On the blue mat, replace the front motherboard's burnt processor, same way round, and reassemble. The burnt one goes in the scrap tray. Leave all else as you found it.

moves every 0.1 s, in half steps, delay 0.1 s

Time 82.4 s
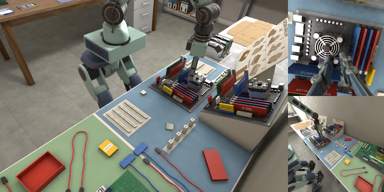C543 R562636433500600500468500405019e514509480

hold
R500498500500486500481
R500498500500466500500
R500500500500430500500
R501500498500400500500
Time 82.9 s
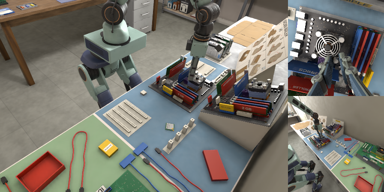C543 R562636433500600500480500402013e513508479

R501500498500386500500
R500500497498384499500
R500500497498380499500
R500500497498380499500
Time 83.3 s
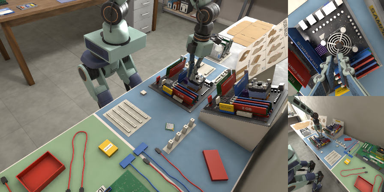C543 R562636433500600500557500418010e510507475

R501500496498384499500
R501500496498382499500
R501500496498384499500
R501500496498382499500
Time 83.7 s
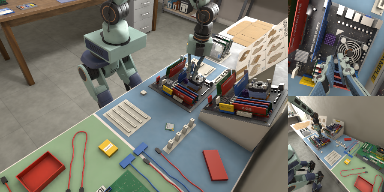C543 R562636433500600500600500494010e507507470

R501500496498382499500
R501498496498382499500
R502498497498382499500
R502500497498384499500
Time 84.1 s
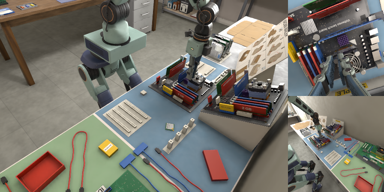C543 R561636433499600501567500574010e504507465

R502500497498382499500
R502498497498384499500
R502500497498382499500
R502500497498384499500
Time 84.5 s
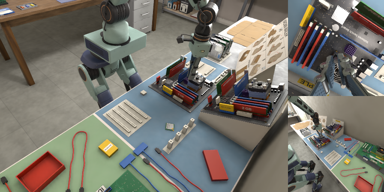C543 R561636433499600501495499600010e502507461

R502500497498380499500
R502500497498382499500
R501500498498382499500
R501500498498380499500
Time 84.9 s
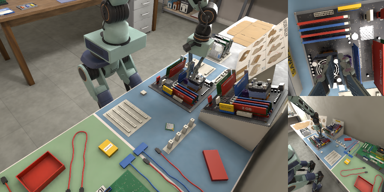C543 R562636433499600500414499551010e499508456

R500500497500382500500
R500500497500384500500
R500500497498394499500
R500500497500412500500
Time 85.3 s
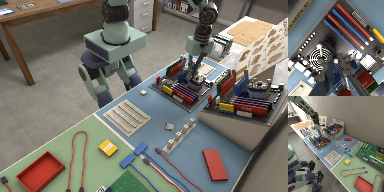C543 R562636433500600500406500465010e496510450

R500500497500450500500
R500500497500482500500
hold
hold
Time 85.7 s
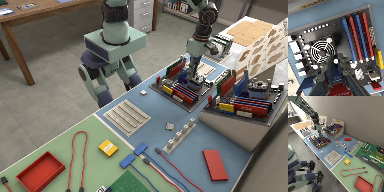C543 R562636433500600500429500429010e494511447

R500500497500516500510
R500500497500536500508
R498500499500572500500
R499500502500602500500
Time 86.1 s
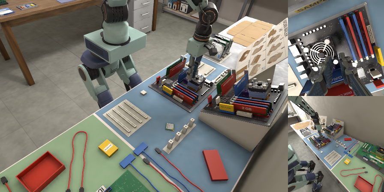C543 R562636433500600500421500439018e494511447

R500500503500614500500
R500500500500616500500
R500500500500618500500
R500500500500616500500
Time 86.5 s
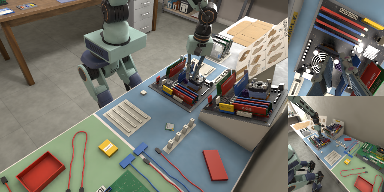C543 R562636433500600500401500517018e497509454

R500498500500616500500
R500498500500618500500
R502500501501620498500
R502500501501618498500
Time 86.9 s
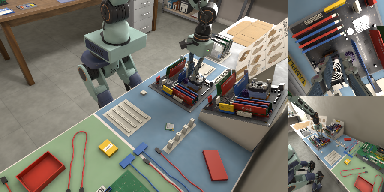C543 R562635433500600500441500581018e500508459

R500500500500616500500
R500500500500618500500
R500500500500618500500
R500500500502616501500
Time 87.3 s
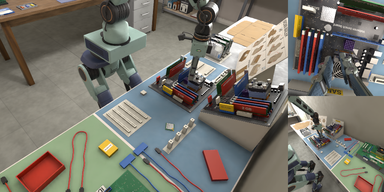C543 R562635433500600500537500593018e503507464

R500500500502618501500
R500502500500618500500
R499502502500616500500
R499500502501618498500
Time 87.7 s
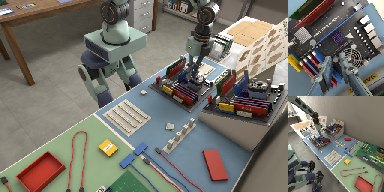C543 R562635433500600500595500530018e506507469

R500500500501618498500
R500500500500616500500
R502500501502620501500
R502500501500618500500
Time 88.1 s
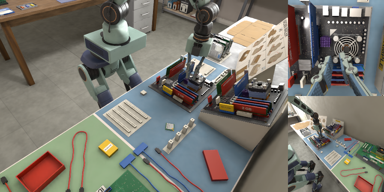C543 R562636433500600500583500445018e509507473

R500500500500616500500
R500500500500616500500
R500500500502606501500
R500500500500584500482
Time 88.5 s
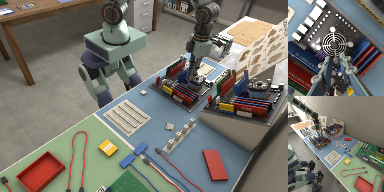C543 R562635433500600500509500400018e512508478

R500500500500538500500
R500500500500484500500
R500500500500434500500
R500500500498398499500
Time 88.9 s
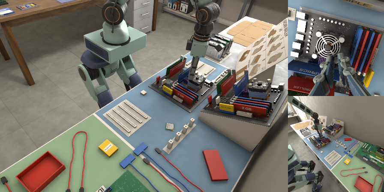C543 R562635433500600500480500402011e513508480

R500500500498386499500
R501500498500382500500
R501500498499382502500
R501500498498382499500
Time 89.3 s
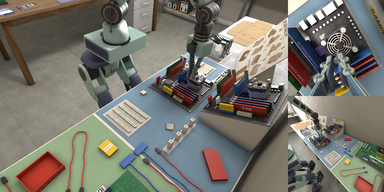C543 R562636433500600501558501418010e510507475

R501500498498380499500
R501500498498384499500
R502500497498384499500
R502500497498382499500
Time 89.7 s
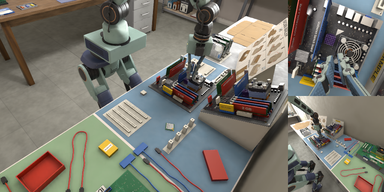C543 R562636433500600500600500494010e507507471

R502500497498382499500
R502500497498384499500
R504500498498382499500
R504500498498382499500
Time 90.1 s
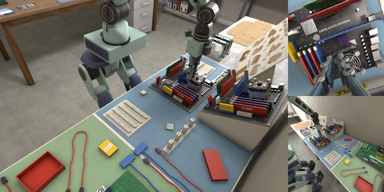C543 R561636433499600500567500574010e504507466

R504500498498382499500
R504500498498384499500
R504500498498382499500
R504500498498380499500
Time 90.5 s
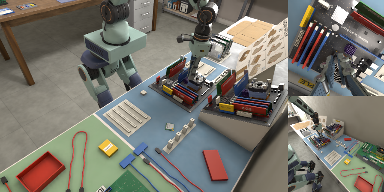C543 R561635433499600500485500599010e502507462

R504498501498382499500
R504500501498384499500e482504471
R504500501498382499500
R503500500500380500500
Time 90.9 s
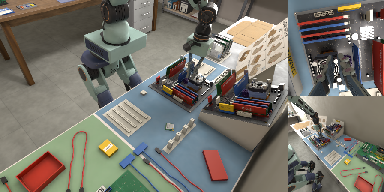C543 R562635433499600500414500551010e499508456

R502500501500382500500
R502500501500384500500
R502500501500392500500
R502500501500414500500
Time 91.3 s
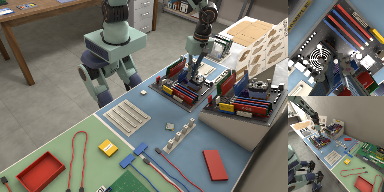C543 R562635433500600500407500464010e495510450

R502500501500450500500
R500500500500482500500
hold
hold
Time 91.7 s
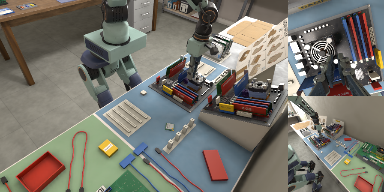C543 R562635433500600500429500429010e493511446

R500500500500516500510
R500500500500536500508
R500500500500570500500
R500498500500600500500
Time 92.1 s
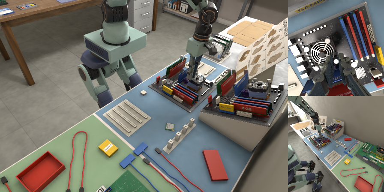C543 R562635433500600500421500439017e494511447

R500498500500614500500
R500500500500616500500
R500500500501618498500
R502500501501618498500
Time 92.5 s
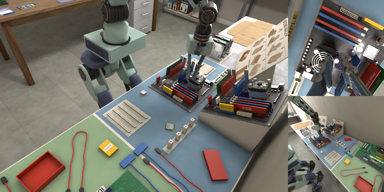C543 R562635433500600500401500516018e497509454

R500500500500618500500
R500500500500616500500
R500500500500618500500
R500500500500616500500
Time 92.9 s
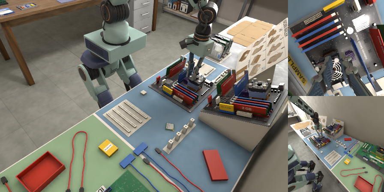C543 R562635433500600500451500587018e500507459

R500500500501616498500
R500500500501616498500
R500500500502618501500
R500500500502616501500
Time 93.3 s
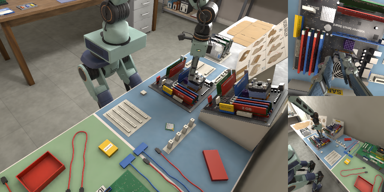C543 R562635433500600500537500593018e503507464

R499500502500618500500
R499500502500620500500
R500500500501618498500
R501502498501616498500
